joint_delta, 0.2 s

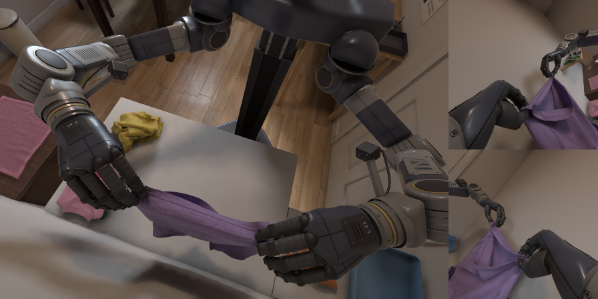R joints 38 93 -52 63 123 -57 -40, 631 -101 1277, 34 62 -71, 35 62 71, 0, tips 15 42 123, 21 58 125, 4 57 125, -13 52 122, -27 54 109. L joints 44 93 -54 72 119 -51 -32, 619 115 1277, 41 -58 -71, -40 58 -71, 0, tips 15 -42 121, 21 -57 124, 4 -58 124, -13 -55 122, -28 -56 109. Torso joints 548. Base. Camera 657 34 1615, -41 -9 -91, -37 92 7

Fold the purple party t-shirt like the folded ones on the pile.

R486476493485482515479501t502506498i499495498m500498499r500500500l500500500 L485475487488479519484500t500498499i500503499m499500500r500500500l500500500 B500500500
